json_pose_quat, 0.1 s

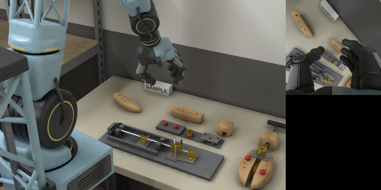R 594 43 177, 46 7 -89, 69 -66 31, 52, tips 0 -41 175, 30 34 178, 0 34 178, -30 34 178. Camera -390 -672 795, 67 55 -49, 63 -78 -1
{"arm": {"position": [0.594, 0.043, 0.177], "rotation": [0.067, 0.880, 0.410, 0.230], "gripper": 0.052, "thumb": [0.000, -0.041, 0.175], "index": [0.030, 0.034, 0.178], "middle": [0.000, 0.034, 0.178], "ring": [-0.030, 0.034, 0.178]}}

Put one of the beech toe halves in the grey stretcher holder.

{"arm": {"position": [0.592, 0.054, 0.170], "rotation": [0.072, 0.874, 0.429, 0.216], "thumb": [0.000, -0.039, 0.176], "index": [0.030, 0.037, 0.178], "middle": [0.000, 0.037, 0.178], "ring": [-0.030, 0.037, 0.178]}}
